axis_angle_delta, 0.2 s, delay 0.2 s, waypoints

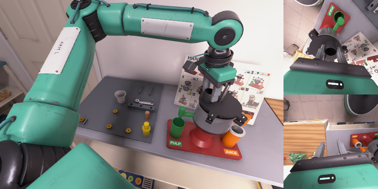R 545 -391 361, 0 0 -100, -50 87 0, 43. L 541 60 280, 14 -14 -98, 70 72 0, 40. Base. Head 36 40. Camera 124 49 566, 62 45 -64, 59 -81 0

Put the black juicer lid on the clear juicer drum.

right position: 0.0 0.0 0.0; rotation: 0.33 0.94 0.07 0.1
left position: -0.1 0.0 -1.3; rotation: -0.63 -0.47 0.61 0.7; gripper: 3.1
head: -0.1 0.0
